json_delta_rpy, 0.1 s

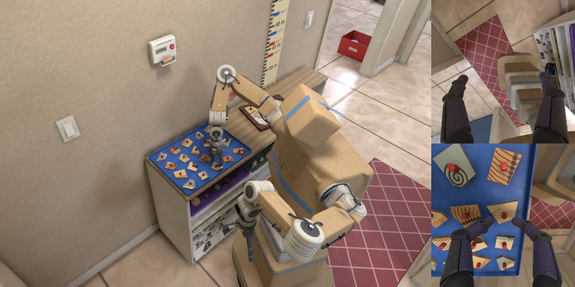R 315 -364 51, 0 0 -100, -37 93 0, 31, tips 0 -24 146, 0 23 146. L 372 165 182, 1 0 -100, 0 -100 0, 126, tips 0 75 146, 0 -74 147. Base. Camera 664 690 1286, -22 -68 -70, -95 30 1

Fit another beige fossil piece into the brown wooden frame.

{"right": {"position": {"x": -0.5, "y": 1.3, "z": -4.9}, "grip": 0.19, "thumb": {"thumb_x": 0.0, "thumb_y": 4.6, "thumb_z": 0.1}, "index": {"index_x": 0.0, "index_y": -5.7, "index_z": 0.0}}}
